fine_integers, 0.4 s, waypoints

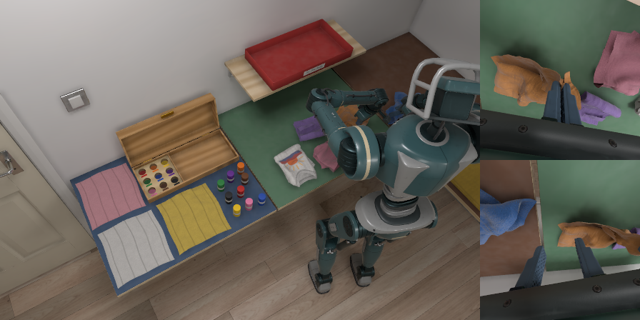R 454 -206 144, 41 30 -86, -60 80 0, 44. L 426 -25 131, 16 9 -98, -44 90 1, 2. Base. Camera -598 735 1570, 53 -10 -84, -17 -99 2
45416,-20582,14426,-8272,24893,2213,4408,42636,-2511,13053,-6615,28924,725,219,0,0,0

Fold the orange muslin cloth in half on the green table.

45625,-21387,15243,-7319,24284,2272,4408,43046,-3220,15985,-6969,29069,625,524,-7,9,1
